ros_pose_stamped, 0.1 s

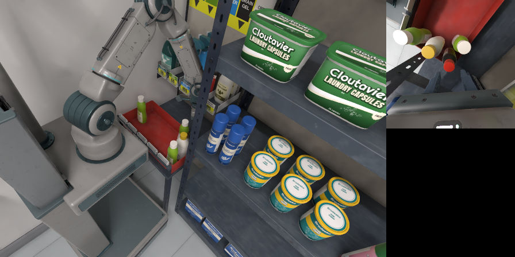R 495 -116 250, 5 -8 -100, 83 56 0, 49. Base. Camera -126 -469 1000, 58 34 -75, 63 -77 14
pose: {position: {x: 0.4952, y: -0.1164, z: 0.2500}, orientation: {x: 0.468, y: 0.882, z: -0.024, w: 0.043}}
gripper: {position: 0.0488}
base: {forward: 0.0000, left: 0.0000, turn_left: 0.000}

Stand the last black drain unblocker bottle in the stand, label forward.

pose: {position: {x: 0.4927, y: -0.1210, z: 0.2219}, orientation: {x: 0.503, y: 0.863, z: -0.026, w: 0.042}}
